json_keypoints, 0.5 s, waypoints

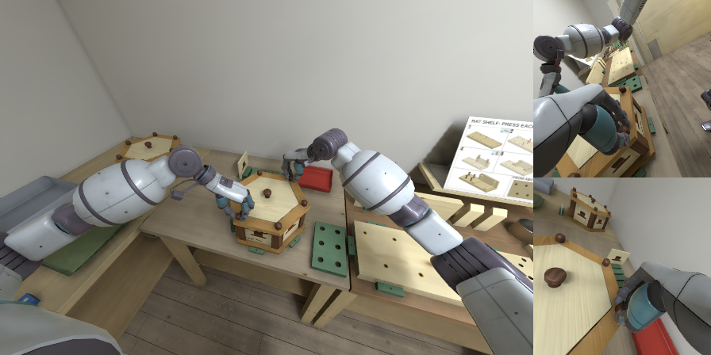R 734 30 172, 3 4 -100, 67 74 5, 11, tips 21 41 153, 34 71 155, 8 73 154. L 495 194 172, 1 -5 -100, -19 98 -5, 11, tips 21 -41 153, 34 -73 155, 9 -72 154. Base. Head 12 41. Camera 141 17 681, 73 15 -66, 21 -98 0
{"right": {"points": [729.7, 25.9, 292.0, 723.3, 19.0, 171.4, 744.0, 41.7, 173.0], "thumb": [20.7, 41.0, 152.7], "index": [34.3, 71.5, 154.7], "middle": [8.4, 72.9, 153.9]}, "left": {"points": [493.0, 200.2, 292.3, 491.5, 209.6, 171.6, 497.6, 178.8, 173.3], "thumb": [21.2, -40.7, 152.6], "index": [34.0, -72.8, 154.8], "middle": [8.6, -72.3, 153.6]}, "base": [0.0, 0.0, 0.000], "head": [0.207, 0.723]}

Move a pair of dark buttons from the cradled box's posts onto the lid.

{"right": {"points": [730.1, 25.8, 300.7, 727.6, 23.1, 180.3, 741.1, 37.8, 181.4], "thumb": [24.0, 66.8, 143.0], "index": [31.0, 57.1, 149.0], "middle": [7.9, 60.2, 148.1]}, "left": {"points": [492.9, 200.2, 301.4, 492.5, 204.1, 181.1, 496.3, 184.5, 182.1], "thumb": [23.6, -57.9, 147.5], "index": [31.2, -60.7, 150.8], "middle": [8.5, -65.4, 151.2]}, "base": [0.1, 0.0, 0.000]}
